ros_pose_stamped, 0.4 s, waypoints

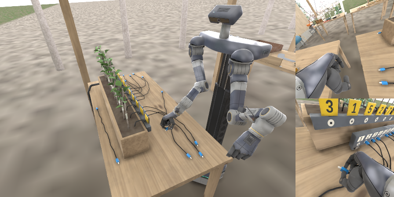R 536 138 54, 25 35 -90, 66 -75 -11, 2, tips 19 33 106, 18 58 108, 6 43 66, -10 41 59, -21 40 53. L 423 543 219, 10 -28 -95, -94 -34 0, 16, tips 17 -25 107, 17 -68 107, 7 -44 74, -10 -40 66, -21 -39 59. Base. Camera 943 849 854, -30 -78 -55, -92 39 -5
right_pose: {position: {x: 0.5360, y: 0.1375, z: 0.0540}, orientation: {x: -0.917, y: -0.333, z: -0.180, w: 0.123}}
right_gripper: {position: 0.0021}
right_thumb: {thumb_x: 0.0187, thumb_y: 0.0333, thumb_z: 0.1064}
right_index: {index_x: 0.0185, index_y: 0.0575, index_z: 0.1081}
right_middle: {middle_x: 0.0062, middle_y: 0.0432, middle_z: 0.0659}
right_ring: {ring_x: -0.0098, ring_y: 0.0411, ring_z: 0.0585}
right_little: {little_x: -0.0211, little_y: 0.0398, little_z: 0.0531}
left_pose: {position: {x: 0.4235, y: 0.5432, z: 0.2192}, orientation: {x: 0.809, y: -0.568, z: 0.124, w: 0.085}}
left_gripper: {position: 0.0157}
left_thumb: {thumb_x: 0.0170, thumb_y: -0.0254, thumb_z: 0.1066}
left_index: {index_x: 0.0173, index_y: -0.0681, index_z: 0.1074}
left_middle: {middle_x: 0.0067, middle_y: -0.0439, middle_z: 0.0740}
left_ring: {ring_x: -0.0096, ring_y: -0.0405, ring_z: 0.0657}
left_little: {little_x: -0.0215, little_y: -0.0393, little_z: 0.0593}
base: {forward: 0.0000, left: 0.0000, turn_left: 0.000}

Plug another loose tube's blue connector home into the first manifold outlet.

right_pose: {position: {x: 0.5371, y: 0.0837, z: 0.0691}, orientation: {x: -0.956, y: -0.184, z: -0.184, w: 0.135}}
right_gripper: {position: 0.0000}
right_thumb: {thumb_x: 0.0192, thumb_y: 0.0439, thumb_z: 0.1001}
right_index: {index_x: 0.0207, index_y: 0.0453, index_z: 0.1008}
right_middle: {middle_x: 0.0062, middle_y: 0.0438, middle_z: 0.0637}
right_ring: {ring_x: -0.0097, ring_y: 0.0424, ring_z: 0.0563}
right_little: {little_x: -0.0212, little_y: 0.0409, little_z: 0.0512}
left_pose: {position: {x: 0.4235, y: 0.5429, z: 0.2193}, orientation: {x: 0.809, y: -0.568, z: 0.124, w: 0.085}}
left_gripper: {position: 0.0158}
left_thumb: {thumb_x: 0.0172, thumb_y: -0.0258, thumb_z: 0.1067}
left_index: {index_x: 0.0174, index_y: -0.0682, index_z: 0.1073}
left_middle: {middle_x: 0.0067, middle_y: -0.0439, middle_z: 0.0741}
left_ring: {ring_x: -0.0097, ring_y: -0.0407, ring_z: 0.0649}
left_little: {little_x: -0.0213, little_y: -0.0395, little_z: 0.0593}
